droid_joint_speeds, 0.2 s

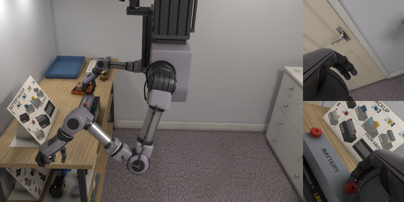R joints 3 48 91 65 -61 -29, 479 -500 148, -1 0 -100, 90 43 -1, 16, tips 15 32 124, 22 64 125, 5 62 124, -12 41 57, -27 39 52. L joints 10 16 126 6 -100 20, 469 349 281, -1 0 -100, -96 -26 1, 60, tips 15 -9 124, 24 -84 125, 5 -84 125, -11 -40 66, -27 -37 59. Torso joints 789. Base. Camera 110 1257 1099, -3 -87 -50, -100 1 4

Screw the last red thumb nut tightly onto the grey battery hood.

[-0.30, -0.40, 0.47, -1.96, 0.10, 2.64, 0.99, -0.003, -0.013, 0.006, 0.000, 0.005, 0.001, 0.000, 0.006, 0.003, -0.001, 0.008, -0.005, 0.000, 0.000, 0.000, 0.00, 0.00, 0.00, 0.00, 0.00, 0.00, 0.37, 0.000, 0.000, 0.000, 0.000, 0.000, 0.000, 0.000, 0.000, 0.000, 0.000, 0.000, 0.000, 0.000, 0.000, 0.000, 0.000, 0.000, 0.000, 0.00]
